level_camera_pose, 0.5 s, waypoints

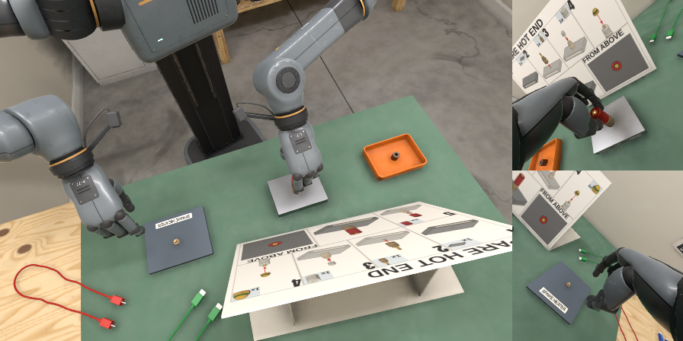R -301 510 171, 1 100 -5, 43 -5 -90, 24, tips 17 18 123, 26 74 125, 6 44 75, -13 41 67. L 23 580 270, 1 100 -4, -36 5 93, 4, tips 10 -32 122, 25 -61 124, 6 -45 64, -14 -43 57. Base. Camera 653, -10 88 46, 99 11 0
R425628293501600495543495410024t500500500i500500500m500500500r500500500 L506645318501600496464505593004t500500500i500500500m500500500r500500500 B500500500

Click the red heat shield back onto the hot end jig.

R425627293501600495543495410024 L506645318501600496464504593000t515464482i497533481m500501501r500500501
